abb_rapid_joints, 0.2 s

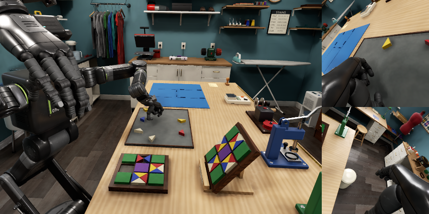R joints 126 45 -76 55 -99 97 -171, 556 -397 418, 0 0 -100, 100 0 0, 96, tips 15 -12 123, 21 106 124, 4 106 125, -13 107 122, -28 104 102. L joints 101 64 -105 130 59 -109 134, 385 345 44, 2 4 -100, -33 -94 -4, 24, tips 16 -20 107, 17 -74 107, 6 -44 74, -10 -40 66, -21 -39 59. Torso joints 269. Camera 854 -631 540, -38 85 -36, 91 41 2
T_ROB_R: MoveAbsJ [126.1,44.9,-75.8,55.0,-98.9,97.2,-170.7], vmax, fine, tool0;
T_ROB_R: g_MoveTo 96.0;
T_ROB_R: Set_thumb [14.9,-12.0,123.1];
T_ROB_R: Set_index [21.1,105.6,124.2];
T_ROB_R: Set_middle [3.9,106.3,125.3];
T_ROB_R: Set_ring [-12.5,106.7,121.6];
T_ROB_R: Set_little [-28.2,104.3,102.2];
T_ROB_L: MoveAbsJ [100.6,63.6,-105.3,129.6,58.6,-109.4,133.8], vmax, fine, tool0;
T_ROB_L: g_MoveTo 24.1;
T_ROB_L: Set_thumb [16.2,-19.7,106.7];
T_ROB_L: Set_index [16.6,-73.9,107.3];
T_ROB_L: Set_middle [6.3,-43.6,73.8];
T_ROB_L: Set_ring [-9.7,-40.0,65.7];
T_ROB_L: Set_little [-21.0,-39.2,59.4];
Set_torso [269.4];

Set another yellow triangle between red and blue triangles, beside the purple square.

T_ROB_R: MoveAbsJ [126.1,44.8,-75.9,54.9,-99.0,97.1,-170.8], vmax, fine, tool0;
T_ROB_L: MoveAbsJ [101.9,75.4,-106.8,133.3,57.7,-111.3,133.3], vmax, fine, tool0;
T_ROB_L: Set_thumb [16.1,-19.5,106.8];
T_ROB_L: Set_middle [6.3,-43.7,73.9];
T_ROB_L: Set_ring [-9.7,-39.9,65.7];
T_ROB_L: Set_little [-20.7,-39.2,59.4];
